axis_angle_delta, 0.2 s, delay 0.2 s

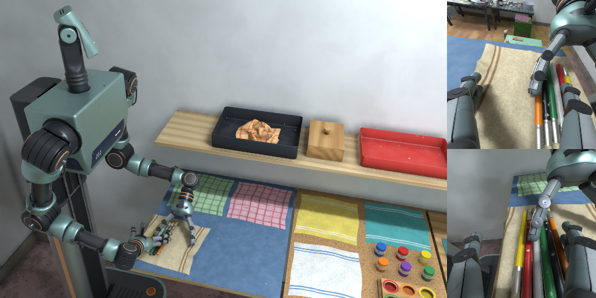R 242 4 810, -3 90 -44, 100 0 -6, 126, tips 0 -75 146, 12 74 147, -12 74 146. L 337 10 807, -4 -83 -56, -100 0 7, 126, tips 0 75 146, 12 -74 147, -12 -74 146. Base. Camera 759 -1010 1975, -19 80 -56, 97 24 2

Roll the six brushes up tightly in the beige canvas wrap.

right position: 0.7 -0.8 0.3; rotation: -0.86 -0.52 0.00 2.9; gripper: 12.2; thumb: 0.0 0.5 0.1; index: 0.0 -0.3 0.1; middle: 0.0 -0.3 0.1
left position: -0.9 0.7 0.8; rotation: 0.49 -0.87 0.00 2.7; thumb: 0.0 0.0 0.0; index: 0.0 0.1 0.0; middle: 0.0 0.2 0.0
base: 0.0 0.0 0.0
